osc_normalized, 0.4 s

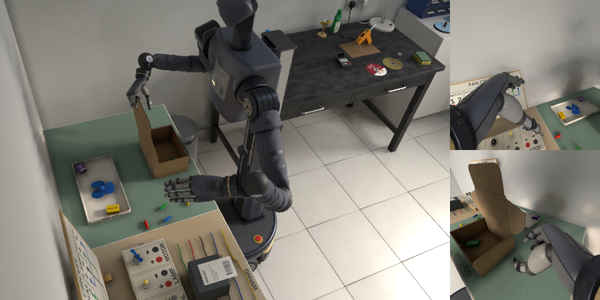R 362 -232 120, -10 62 -78, 92 35 16, 32, tips 15 14 124, 15 79 126, 7 44 74, -10 40 66, -21 39 60. L 420 422 363, 39 -57 -72, -88 0 -47, 96, tips 15 12 123, 21 -106 124, 4 -106 125, -13 -107 122, -28 -104 102. Base. Camera 719 1185 1366, -34 -61 -71, -91 41 8

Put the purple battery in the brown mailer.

[0.546, -0.089, 0.011, -0.063, -0.031, 0.059, 0.35, 0.000, 0.000, 0.000, 0.000, 0.000, 0.000, 0.000, 0.000, 0.000, 0.000, 0.000, 0.000, 0.000, 0.000, 0.000, 0.000, 0.000, 0.000, 0.000, 0.000, 0.000, -1.00, 0.000, 0.000, 0.000, 0.000, 0.000, 0.000, 0.000, 0.000, 0.000, 0.000, 0.000, 0.000, 0.000, 0.000, 0.000, 0.000, 0.000, 0.000]
